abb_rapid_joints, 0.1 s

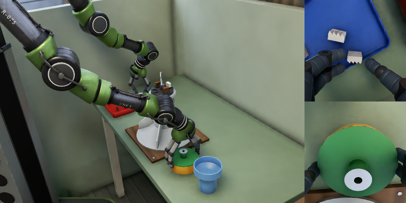R joints -19 21 41 21 -24 151, 570 -36 44, 0 0 -100, -85 -53 0, 100, tips 0 -57 145, 12 60 147, -12 60 147. L joints 43 21 39 -28 -90 -40, 340 535 38, 0 0 -100, -100 8 0, 28, tips 0 23 145, 12 -22 147, -12 -22 146. Torso joints 758. Base. Camera 580 -921 759, -11 87 -47, 99 8 -8
T_ROB_R: MoveAbsJ [-19.0,20.8,40.9,20.7,-23.6,150.9], vmax, fine, tool0;
T_ROB_R: g_MoveTo 99.8;
T_ROB_R: Set_thumb [0.0,-56.6,145.5];
T_ROB_R: Set_index [11.5,60.3,146.5];
T_ROB_R: Set_middle [-11.5,60.3,146.5];
T_ROB_L: MoveAbsJ [43.2,21.2,39.2,-28.3,-89.8,-39.9], vmax, fine, tool0;
T_ROB_L: g_MoveTo 27.7;
T_ROB_L: Set_thumb [0.0,22.9,145.5];
T_ROB_L: Set_index [11.5,-21.9,146.7];
T_ROB_L: Set_middle [-11.5,-22.0,146.1];
Set_torso [758.2];
Set_base [0.0,0.0,0.0];

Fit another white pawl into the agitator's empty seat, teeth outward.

T_ROB_R: MoveAbsJ [-19.0,20.8,41.1,20.6,-23.7,151.0], vmax, fine, tool0;
T_ROB_R: g_MoveTo 84.6;
T_ROB_R: Set_thumb [0.0,-37.2,146.3];
T_ROB_R: Set_index [11.5,45.0,147.8];
T_ROB_R: Set_middle [-11.5,45.6,147.8];
T_ROB_L: MoveAbsJ [43.2,23.2,34.1,-28.4,-86.9,-38.4], vmax, fine, tool0;
T_ROB_L: Set_thumb [0.0,22.4,145.4];
T_ROB_L: Set_index [11.5,-22.0,146.7];
T_ROB_L: Set_middle [-11.5,-21.3,146.0];
Set_base [0.1,0.0,0.0];
